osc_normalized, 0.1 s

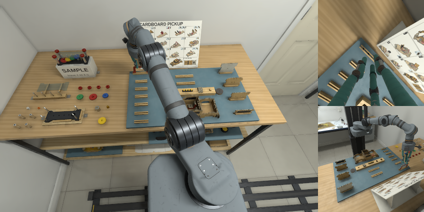R 766 243 107, 28 1 -96, 96 0 28, 28. Base. Camera 10 164 774, 54 -3 -84, -6 -100 0

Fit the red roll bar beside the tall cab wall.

[0.009, -0.003, -0.015, 0.000, 0.000, 0.000, 0.57, 0.000, 0.000, 0.000]
